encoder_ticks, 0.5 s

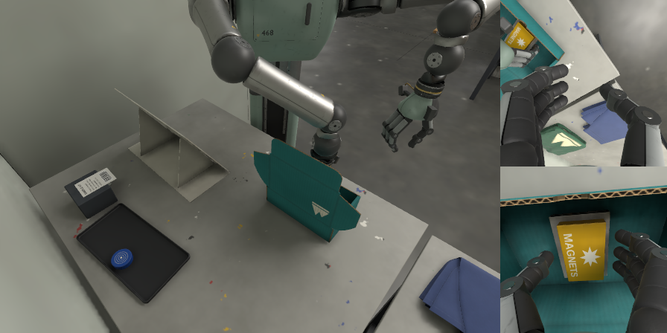R joints 87 -10 -122 80 -60 2 134, 445 87 840, 0 -2 -100, 68 73 -1, 78, tips 0 -49 145, 23 47 146, 0 47 147, -23 47 147. L joints 118 67 -116 128 -77 6 61, 433 309 1056, 9 -8 -99, -3 100 -8, 40, tips 0 30 145, 23 -28 146, 0 -28 146, -23 -28 146. Torso joints 816. Base. Camera 1036 -111 1583, -71 -1 -71, 1 100 -3
3037,1936,665,2958,1367,2068,3577,78,0,-49,145,23,47,146,0,47,147,-23,47,147,3391,2812,723,3499,1174,2117,2744,40,0,30,145,23,-28,146,0,-28,146,-23,-28,146,816,0,0,2048

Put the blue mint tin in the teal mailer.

3148,2001,750,3112,1302,2104,3647,79,0,-49,145,23,47,146,0,47,146,-23,47,147,3399,2810,714,3500,1177,2118,2745,40,0,30,144,23,-28,146,0,-28,146,-23,-28,146,815,0,0,2048
